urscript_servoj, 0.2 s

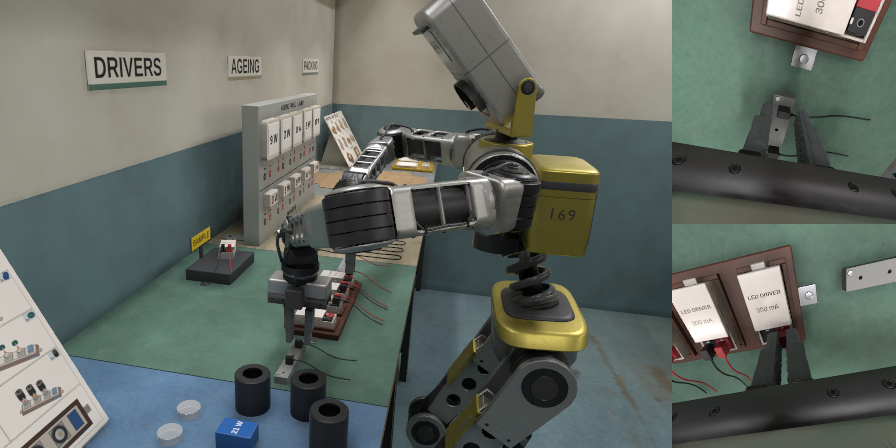R joints 89 38 -105 119 -98 77 81, 355 -116 59, 0 0 -100, 2 -100 0, 8. L joints 95 51 -115 113 84 -69 -27, 392 211 38, 0 0 -100, -100 0 0, 25. Torso joints 389. Base. Camera 148 1097 545, 19 -94 -29, -98 -21 4
servoj([1.5601, 0.6630, -1.8297, 2.0757, -1.7114, 1.3450, 1.4098]) # right
rq_move(237) # right
servoj([1.6544, 0.8847, -2.0090, 1.9773, 1.4678, -1.2055, -0.4699]) # left
rq_move(198) # left
set_torso([0.389])
set_base([0.000, 0.000, 0.0000])

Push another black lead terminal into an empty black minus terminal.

servoj([1.5368, 0.6582, -1.8446, 2.0628, -1.7381, 1.3280, 1.4086]) # right
rq_move(255) # right
servoj([1.6546, 0.8832, -2.0087, 1.9748, 1.4693, -1.2060, -0.4717]) # left
